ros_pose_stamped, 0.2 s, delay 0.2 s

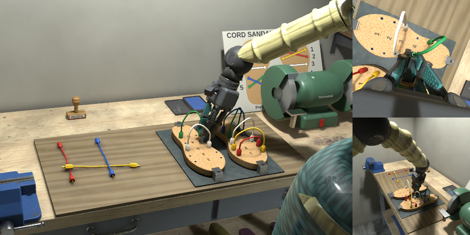R 769 -333 929, 8 33 -94, 98 -22 1, 13. Camera -191 627 1652, 67 -58 -46, -62 -78 8
pose: {position: {x: 0.7689, y: -0.3329, z: 0.9291}, orientation: {x: -0.768, y: -0.617, z: -0.138, w: 0.107}}
gripper: {position: 0.0129}

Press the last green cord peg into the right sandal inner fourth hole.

pose: {position: {x: 0.7691, y: -0.3320, z: 0.9226}, orientation: {x: -0.767, y: -0.617, z: -0.138, w: 0.107}}
gripper: {position: 0.0001}
